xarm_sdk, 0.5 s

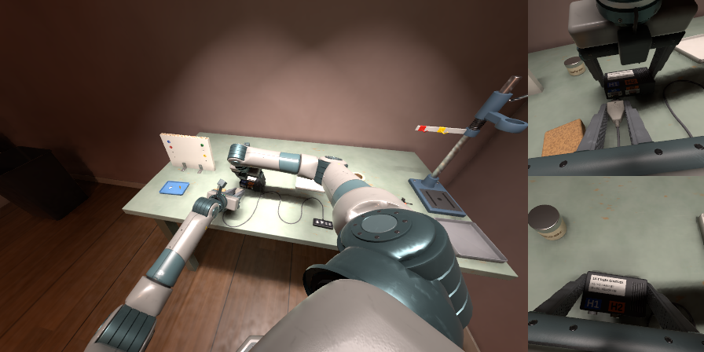R 637 -479 23, 20 -41 -89, -90 -44 0, 109. L 628 -381 20, 39 -77 -50, -90 -44 -1, 32. Camera 117 -62 625, 55 -52 -65, -69 -72 0
right.set_servo_cartesian([637.4, -478.8, 22.5, 179.8, -26.9, -63.7])
right.set_gripper_position(726)
left.set_servo_cartesian([628.0, -381.5, 20.2, -179.3, -59.8, -64.4])
left.set_gripper_position(211)

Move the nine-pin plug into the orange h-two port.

right.set_servo_cartesian([636.7, -477.7, 23.0, 179.9, -26.9, -63.6])
right.set_gripper_position(631)
left.set_servo_cartesian([621.8, -379.3, 21.0, -179.3, -59.9, -64.5])
left.set_gripper_position(119)
